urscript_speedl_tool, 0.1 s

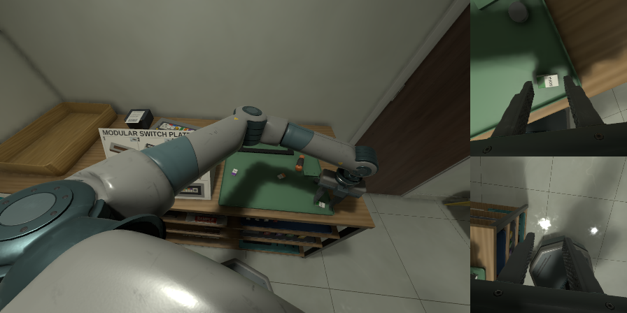R 599 424 10, 0 100 1, -11 1 -99, 44. L 357 621 282, 0 100 -1, 92 0 -39, 48. Base. Head 27 50. Camera 664, 0 77 64, 100 0 0

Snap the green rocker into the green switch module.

speedl(in_tool([0.000, 0.000, 0.000, 0.00, 0.00, 0.00]), a=5) # right
rq_move(166) # right
speedl(in_tool([0.001, -0.001, 0.011, 0.00, 0.00, 0.00]), a=5) # left
rq_move(159) # left
set_base([0.000, 0.000, 0.00])
set_head([0.00, 0.00])
